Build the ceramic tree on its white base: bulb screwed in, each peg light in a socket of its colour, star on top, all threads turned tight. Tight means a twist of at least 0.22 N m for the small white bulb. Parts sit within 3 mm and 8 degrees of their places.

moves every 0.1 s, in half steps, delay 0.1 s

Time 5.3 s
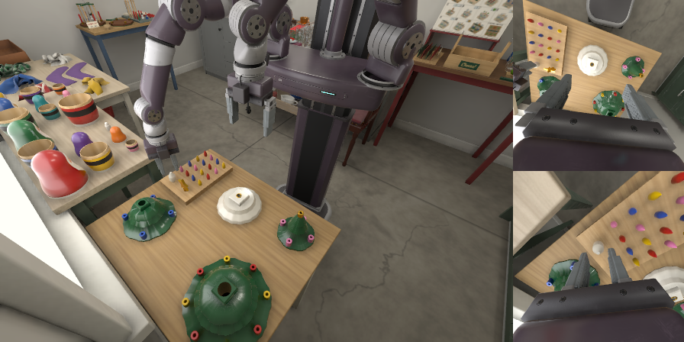C545 R421644393500600500591500542035e451530418 L492583374499600500584500446094e542482396

R502542501
R502538501
R502530501
R504518501
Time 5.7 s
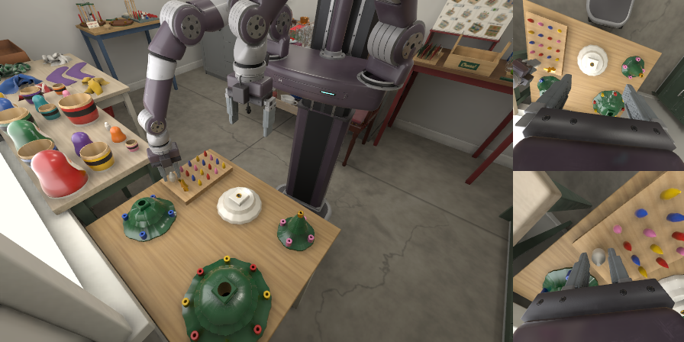C545 R421653393500600500591500542035e450538417 L492584374499600500584500446094e542482396

R504506501
hold
R502498501
R502498501498500499482
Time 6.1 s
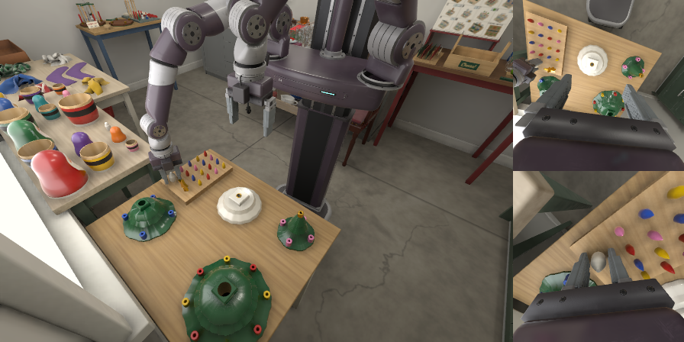C545 R421655393500600500591500542035e450539417 L492583374499600500584500446094e542482396

hold
R502496501500500500500
hold
R502498501500500500493
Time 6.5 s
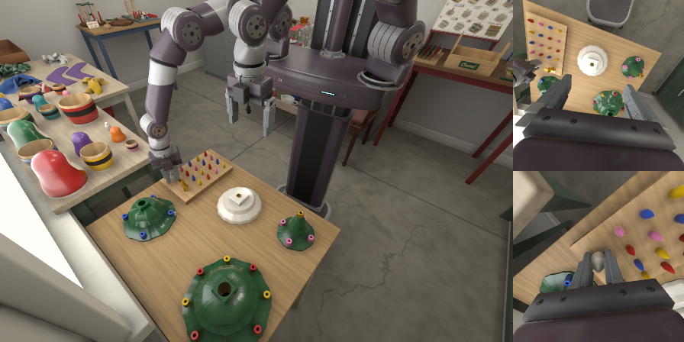C545 R421655393500600500591500542023e450539418 L492583374499600500584500446094e542482396

R502498501500500500504
hold
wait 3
R504476501 L525500499
R506452500500498500500 L553504497500502500500
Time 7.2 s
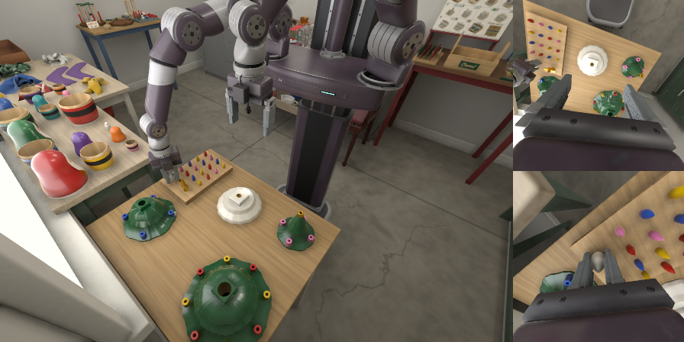C545 R421655393500600500591500542023e450537418 L493584374499600500584500446094e543482396

R521428494500492500500 L583504495
R539418488500484500500 L604506495501502498500
R562430479502474501500 L614508494501504498500
R579454473502466501500 L615508492
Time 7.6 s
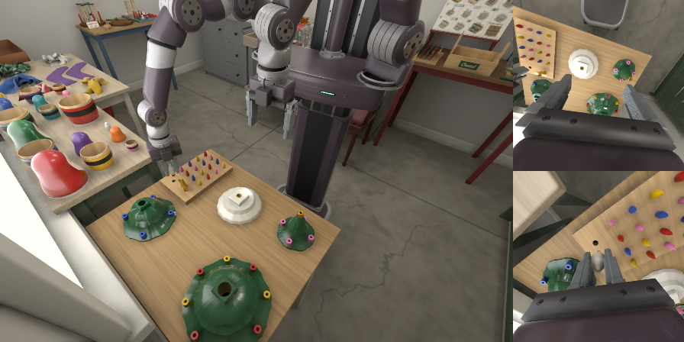C545 R426640391499600499587501549023e456522416 L511585373500600500583500444094e553476396

R586476469501462498500 L615508492500502500500
R589490467501462498500 L615510492500502500500
R589496467501462498500 L614510494501504498500
R588498469500462500500 L614508494
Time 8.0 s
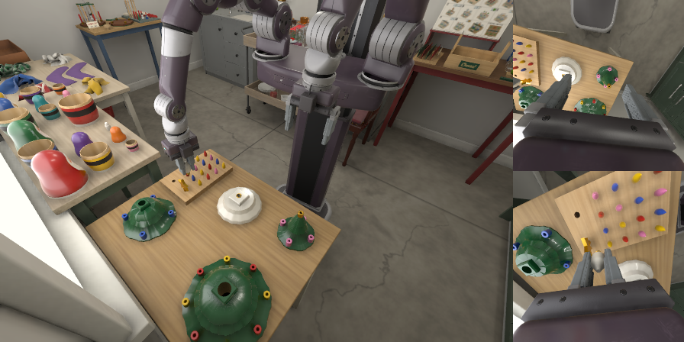C545 R444636384499600500570500571023e466516410 L535588371499600500582501443094e566472396

R586498469498462499500 L614508494501504498500
R586500469499462498500 L614510494
R586504469501464498500 L612510493499502498500
R586506469500464500500 L612508493499504498500
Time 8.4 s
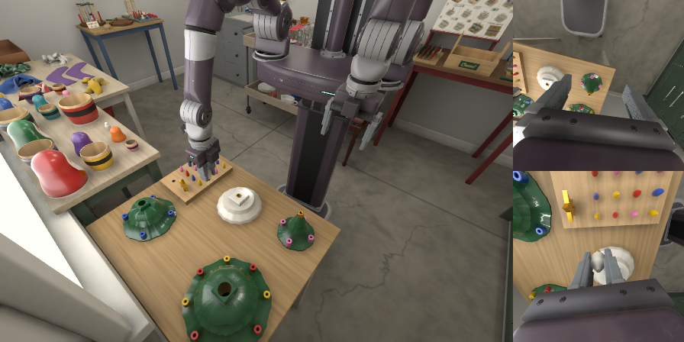C545 R463636378500600500548500588023e478515404 L559590369499600501580502441094e577470395

R584508468498462499500 L612508493
R579512471499464498500 L612510493499502498500
R562516479501472498500 L612510493499504498500
R541518487500482500500 L612510493
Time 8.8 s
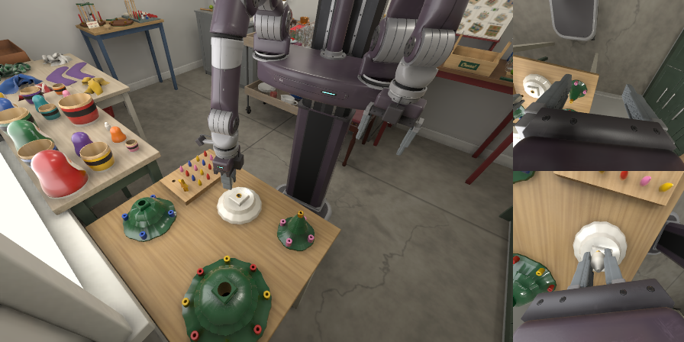C545 R478638372500600500526500597023e487517400 L580592367498600500579501439094e585470393

R520512495 L612510493501502498500
R506504500498498499500 L612510493501504498500
L612508493
L608508494499502496500
